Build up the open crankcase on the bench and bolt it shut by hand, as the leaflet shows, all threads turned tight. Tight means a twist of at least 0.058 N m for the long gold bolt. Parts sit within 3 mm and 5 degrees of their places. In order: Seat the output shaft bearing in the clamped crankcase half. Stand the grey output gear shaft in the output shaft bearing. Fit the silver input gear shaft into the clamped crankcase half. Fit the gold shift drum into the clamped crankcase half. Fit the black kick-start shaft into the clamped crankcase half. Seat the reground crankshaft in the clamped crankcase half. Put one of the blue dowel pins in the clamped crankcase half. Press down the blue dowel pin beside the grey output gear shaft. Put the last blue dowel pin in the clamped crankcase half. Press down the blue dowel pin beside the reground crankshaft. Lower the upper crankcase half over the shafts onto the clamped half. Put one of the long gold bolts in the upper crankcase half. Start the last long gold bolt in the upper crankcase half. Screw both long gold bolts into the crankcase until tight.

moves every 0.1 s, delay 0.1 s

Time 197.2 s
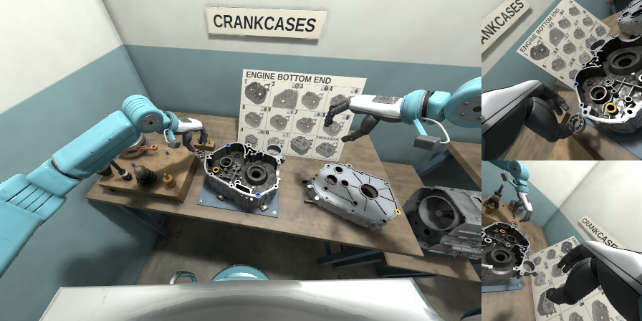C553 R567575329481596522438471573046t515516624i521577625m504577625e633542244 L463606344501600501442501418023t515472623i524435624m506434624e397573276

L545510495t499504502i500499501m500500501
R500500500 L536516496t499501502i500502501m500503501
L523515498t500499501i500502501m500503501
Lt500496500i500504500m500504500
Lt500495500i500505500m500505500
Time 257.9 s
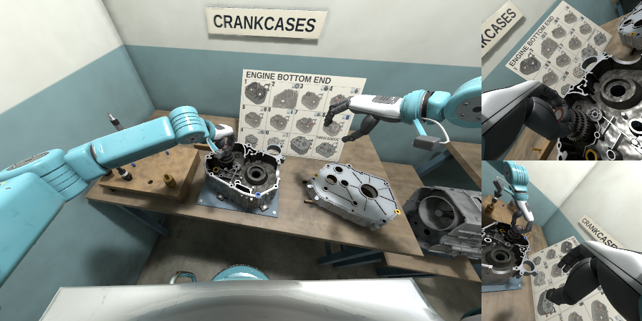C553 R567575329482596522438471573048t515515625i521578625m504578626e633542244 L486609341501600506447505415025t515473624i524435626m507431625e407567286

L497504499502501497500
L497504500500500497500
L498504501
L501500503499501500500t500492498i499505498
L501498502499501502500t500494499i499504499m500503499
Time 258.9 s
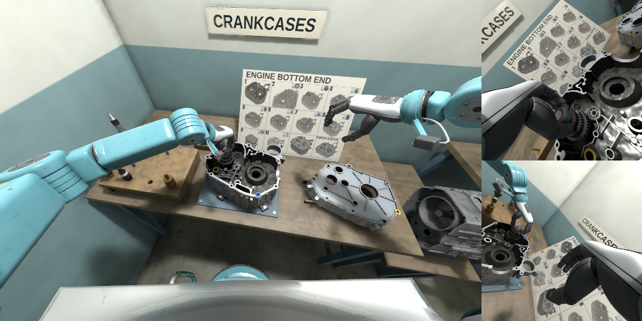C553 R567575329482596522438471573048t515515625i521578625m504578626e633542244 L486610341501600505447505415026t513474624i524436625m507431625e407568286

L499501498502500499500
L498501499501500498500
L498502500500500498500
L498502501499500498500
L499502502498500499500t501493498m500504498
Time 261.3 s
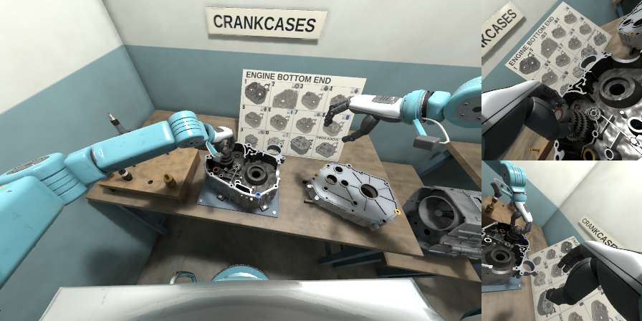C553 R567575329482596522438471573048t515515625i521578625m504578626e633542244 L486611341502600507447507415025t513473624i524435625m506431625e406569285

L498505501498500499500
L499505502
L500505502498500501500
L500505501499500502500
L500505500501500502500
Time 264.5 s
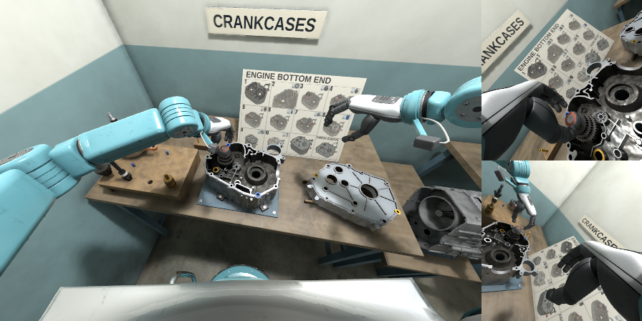C553 R567575329481596522438471573048t515515625i521578625m504578626e633542243 L484600340503599510447510416043t515482624i524425626m506424626e404564286

L463474493515499497500
L456475492516499499500
L453478491514498500500
L452481491511498502500
L450483492508498504500
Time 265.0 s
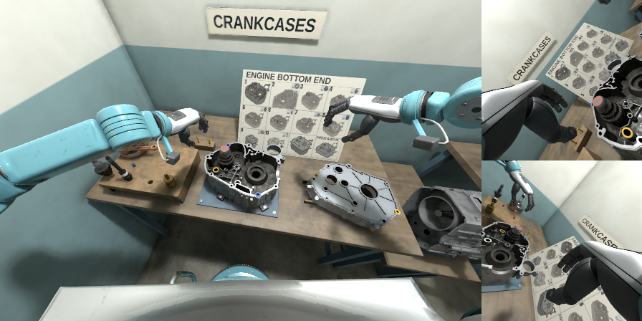C553 R567575329481596522438471573048t515515625i521578625m504578626e633542244 L463587337505593535450533420042t515482624i524425626m506424626e384560272

L449486493505497505500
L449489493503497505500
L448491494502497505500
L448493494501497505500
L448496493500497506500
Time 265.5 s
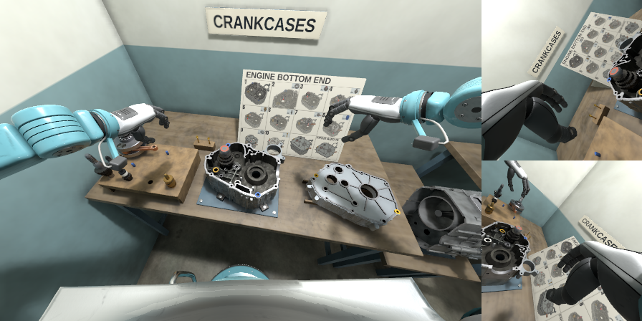C553 R567575329481596522438471573048t515515625i521578625m504578626e633542244 L435580334495590543451535420042t515482624i524425626m506424626e369550251

L448499493500497506500
L447500494499497506500
L447502494499497506500
L448505494498497505500
L448509494495497504500
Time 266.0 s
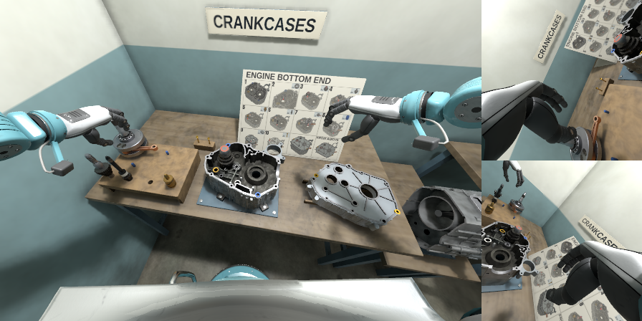C553 R567575329481596522438471573048t515515625i521578625m504578626e633542244 L407580331484589542451529418042t515482624i524425626m506424626e364538232

L448512496491497502500
L449515497487498500500
L456517498485499497500
L466517499485499495500
L478516500487500495500
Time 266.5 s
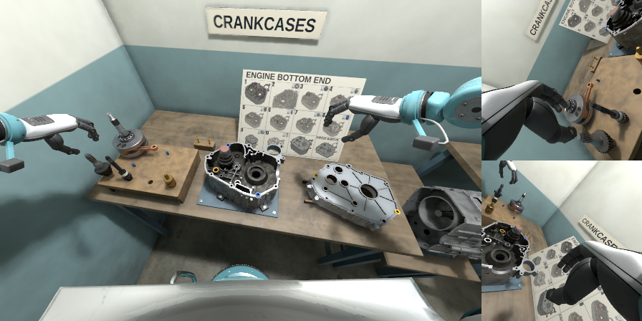C553 R567575329482596522438471573048t515515625i521578625m504578626e633542244 L381587328483596522455512412042t515482624i524425626m506424626e363535226

L488512500492500496500
L495507500496500498500
L498504500498500499500
L499502500499500500500
hold
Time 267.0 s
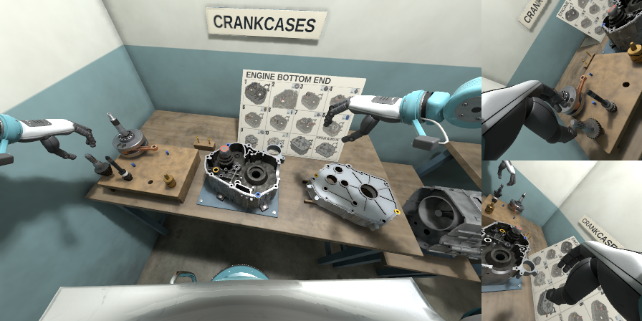C553 R567575329482596522438471573048t515515625i521578625m504578626e633542244 L376592328488599511455505411042t515482624i524425626m506424626e364538231

hold
hold
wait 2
L499502501498500499500t500498500i499503500m501501500
L498505501495500497500t500493499i499505499m500504499
L496508502492500495500t500498500i500502500m500501500
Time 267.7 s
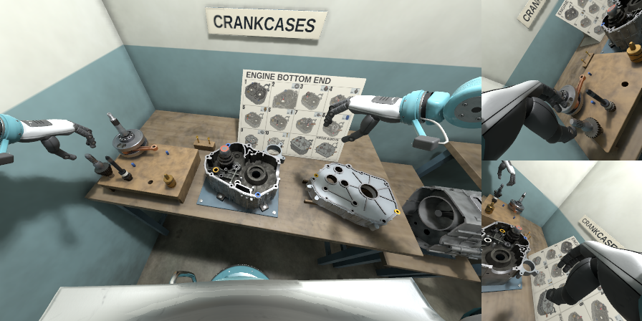C553 R567575329482596522438471573048t515515625i521578625m504578626e633542244 L376593328489599509455503411041t515481624i524427626m506425626e364539232

L496511503490500494500i500499500m500501500
L497516502491500495500
L498520501494500496500
L498522500e501503507
L499523500
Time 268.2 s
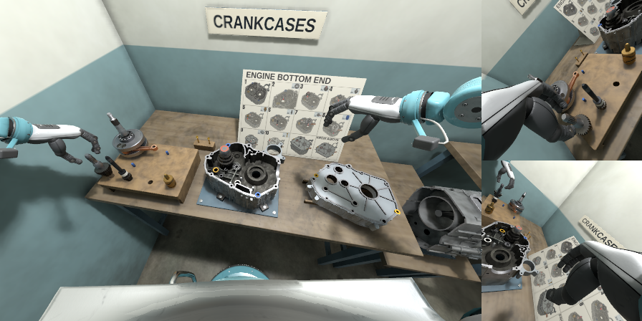C553 R567575329482596522438471573048t515515625i521578625m504578626e633542244 L375601328498600495455495411038t515479624i524427626m506426625e365544239

L499522501
L500523500
L500519500
L501515500
L500509500
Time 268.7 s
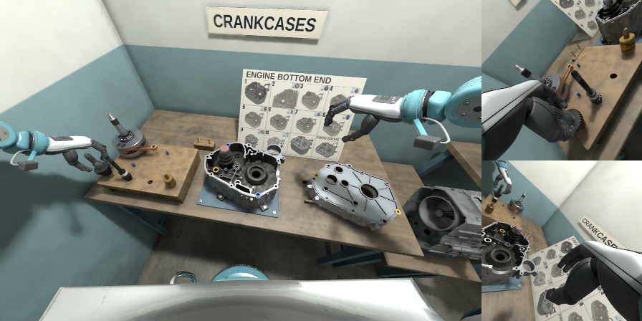C553 R567575329482596522438471573048t515515625i521578625m504578626e633542243 L375611328498600495455495411038t515479624i524427626m506426625e366545241

L500504500
hold
hold
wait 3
Lt500495500i500506500m500505500
hold
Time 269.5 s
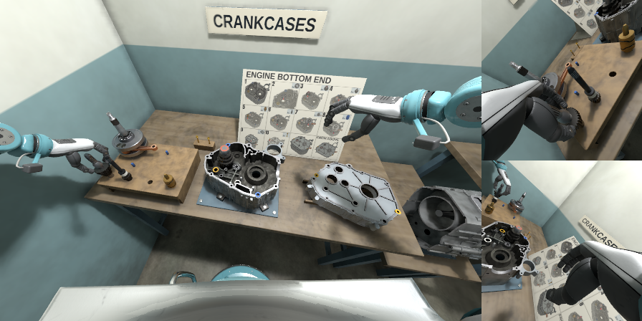C553 R567575329482596522438471573048t515515625i521578625m504578626e633542243 L375613328498600495455495411038t515479624i524427626m506427625e366546241

Lt500495500i500506500m500505500
Lt500495500i500506500m500505500
Lt500496500i500506500m500505500
Lt500496500i500501500m500505500
Lt500496500m500505500
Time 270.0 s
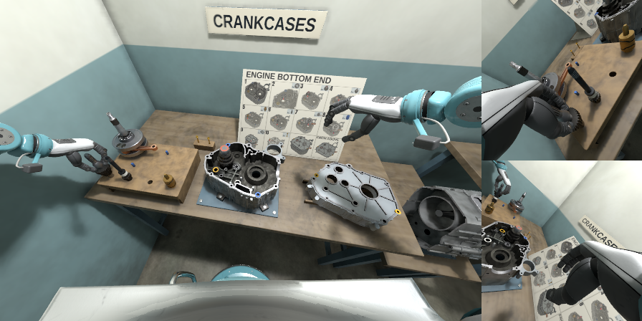C553 R567575329482596522438471573048t515515625i521578625m504578626e633542243 L375613328498600495455495411021t515472624i524437626m506435625e366546241

Lt499500500m500505500
Lt500499500i500502500m500501500
Lt500492498i500506499m500503498
Lt501485496i499509498m500506497
Lt502481494i499509497m500508496
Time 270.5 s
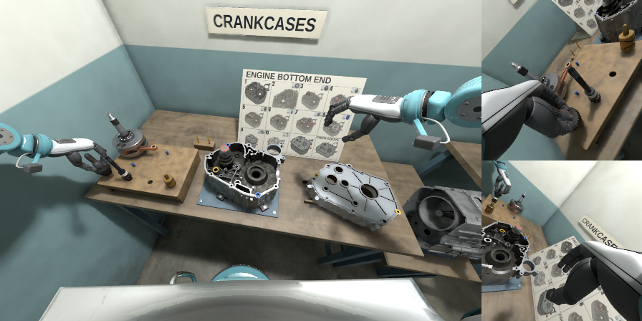C553 R567575329482596522438471573048t515515625i521578625m504578626e633542243 L375613328498600495455495411017t515470624i524438626m506438625e366546241

L500497500t501485495i499506498m500507497
L500492500t501488496i499506498
L501483501t501488496i499507498
L502474502t501486496i499508498m499508497
L508465505t501484495i498509497m499509496
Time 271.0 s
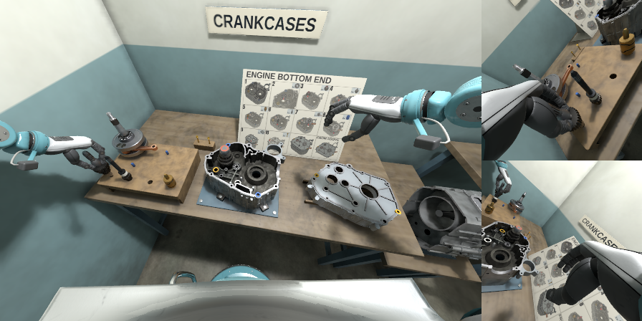C553 R567575329482596522438471573048t515515625i521578625m504578626e633542243 L375609328498600495455495411015t515468624i524438625m507438625e366545240

L517460509t502483494
L528460512t502482494
L536464513
L542468513
L545473512
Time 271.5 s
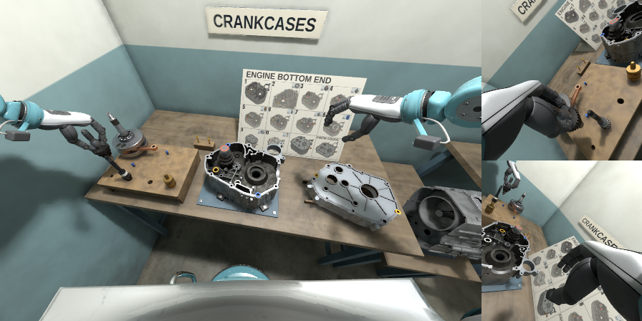C553 R567575329482596522438471573048t515515625i521578625m504578626e633542243 L388591333497600495455495411014t515468624i524439625m506439625e366543243

L547476511
L549480510
L550482508
L551484507e512499526
L552486505e513498526
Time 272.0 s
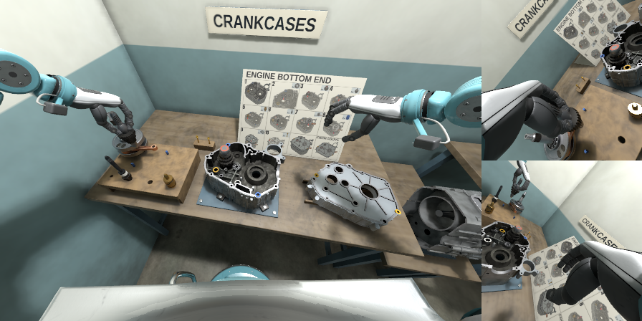C553 R567575329482596522438471573048t515515625i521578625m504578626e633542243 L413580338497600495455495411014t515468624i524439625m506439625e370545255

L552489504e516500528
L553491503e519501530
L553492502e521500530
L553493501e523499530
L553495500
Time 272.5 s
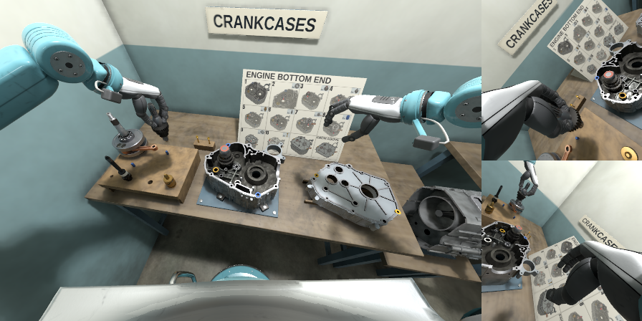C553 R567575329482596522438471573048t515515625i521578625m504578626e633542243 L441575340497600495455495411014t515468624i524439625m506439625e380545271

L553498499
L553500498
L553502497
L553505497
L552509496
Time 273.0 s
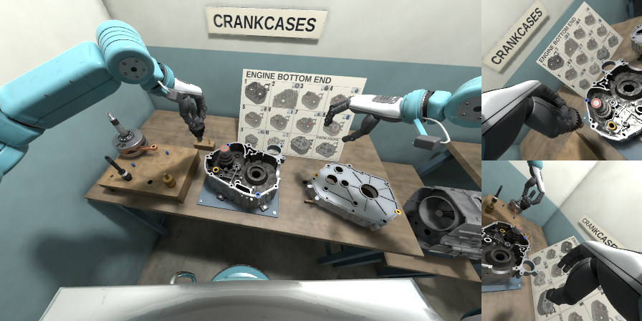C553 R567575329482596522438471573048t515515625i521578625m504578626e633542243 L469576339497600495455495411014t515468624i524439625m506439625e395545286

L550513495e536504519
L546517495e534505515
L539522495e529509510
L527522496
L514518497
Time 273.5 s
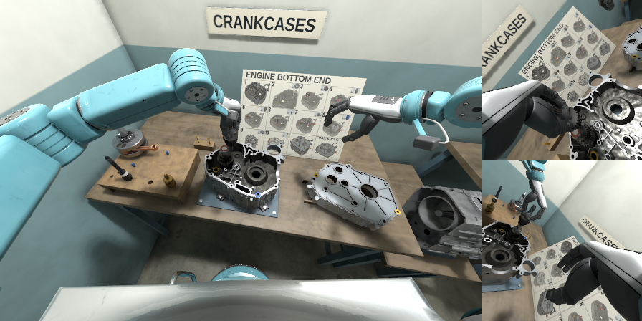C553 R567575329482596522438471573048t515515625i521578625m504578626e633542244 L493586337497600495455494411014t515468624i524439625m506439625e413549295

L505511499
L502505500
hold
L500499499
hold
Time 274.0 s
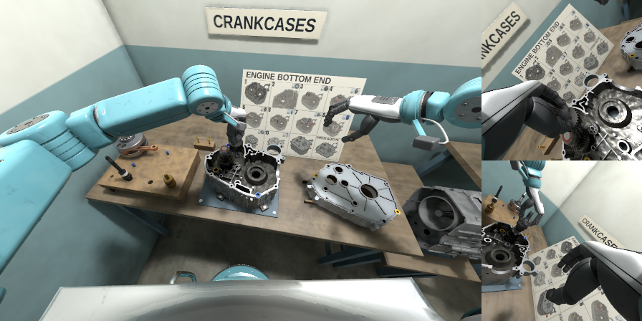C553 R567575329482596522438471573048t515515625i521578625m504578626e633542244 L496590337497600495455495411014t515468624i524439625m506439625e416552295

hold
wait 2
L500502500500500499500
L499506499500500498500
L499512499
L499516500
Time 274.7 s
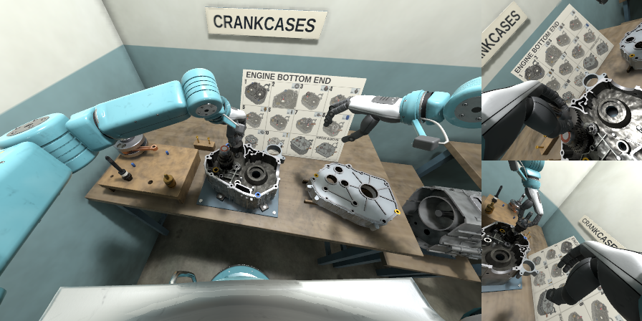C553 R567575329482596522438471573048t515515625i521578625m504578626e633542244 L495591337499600495455495411014t515468624i524439625m506439625e415554295

L500518500
L500518500
L500519500
L500518500
L500513500
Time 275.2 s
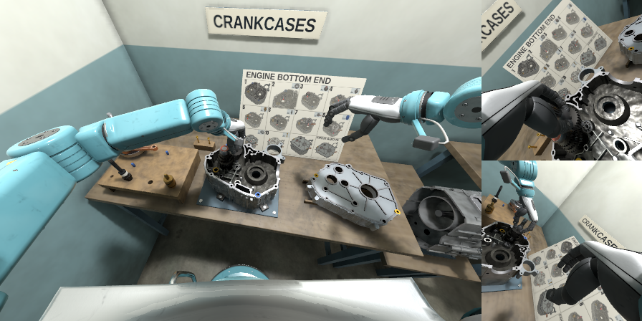C553 R567575329482596522438471573048t515515625i521578625m504578626e633542244 L495602336499600495455495411014t515468624i524439625m506439625e415559293

L500508499
L500506499
L500506500
L500506500
L500507500
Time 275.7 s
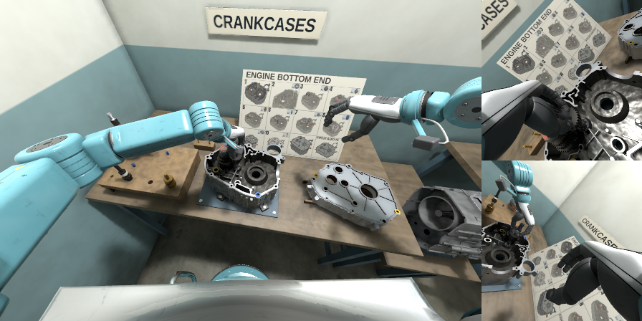C553 R567575329482596522438471573048t515515625i521578625m504578626e633542244 L495608336499600495455496411014t515468624i524439625m506439625e415562292

L500505500
L500502500
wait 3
Lt501483495
hold
hold
L499501500t500491497i500504499m500504498
Lt500500499i500501500m500501500e499497501
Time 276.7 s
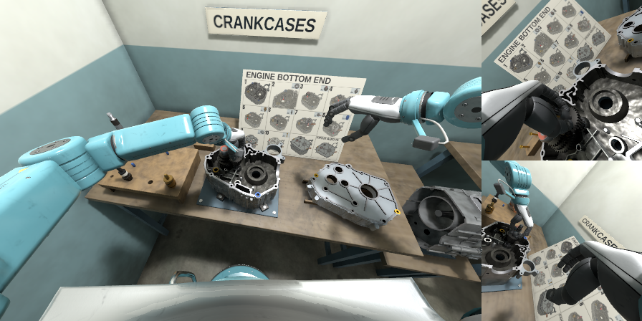C553 R567575329482596522438471573048t515515625i521578625m504578626e633542244 L495610336499600495455496411014t515468624i523439625m506439625e415563291

Lt500501500i500499500m500499500
L500501500t500501500i500498500m500498500
Lt500501500i500496500m500497500
Lt500502500i500496500m500496500
Lt500508500i500489500m500489500
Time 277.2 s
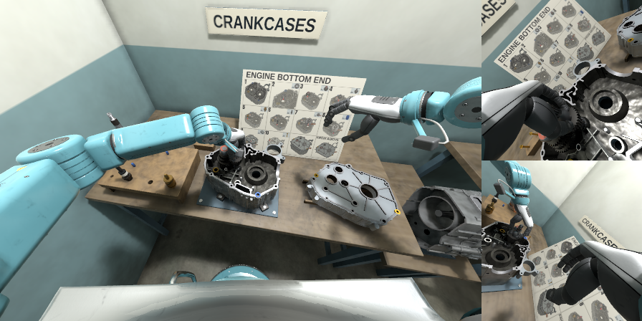C553 R567575329482596522438471573048t515515625i521578625m504578626e633542244 L495610336499600495455496411019t515471624i524437625m506437625e415563292

Li500488500m500488500
Li500488501m500489501
Li500494501m500493501
L500496500i500501500m500497500
L500487500i500504500m500502500
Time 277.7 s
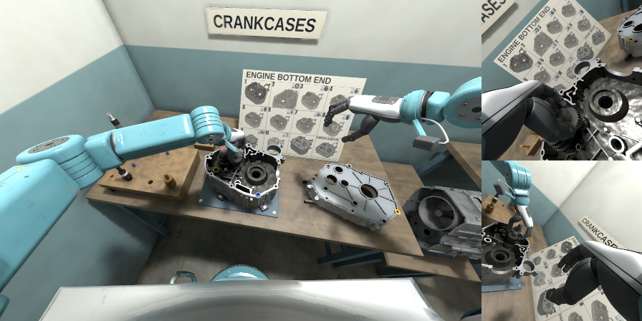C553 R567575329482596522438471573048t515515625i521578625m504578626e633542244 L495610336499600495455495411040t515478624i524424625m506423625e415563292

L500479500m500504500
L500474500
L500471500m500502500
L500471500
L499473499501500499500
